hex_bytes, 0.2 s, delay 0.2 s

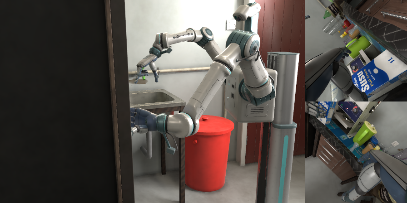R -39 199 1286, 0 100 0, -91 0 -42, 65, tips 15 -10 122, 16 103 119, 6 36 87, -9 32 79, -19 32 71. L -123 284 821, -92 -1 -39, 39 0 -92, 93, tips 15 35 107, 21 -127 103, 4 -128 107, -12 -128 103, -31 -120 83. Camera 406, -1 23 97, 100 3 0

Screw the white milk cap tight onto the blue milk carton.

8007FF8008008008004CB8008008008008008008008008008008008008008008008027FE94C8008008000007FE7FE7FB8008267FF80081D8067FE80E80B7F780880B
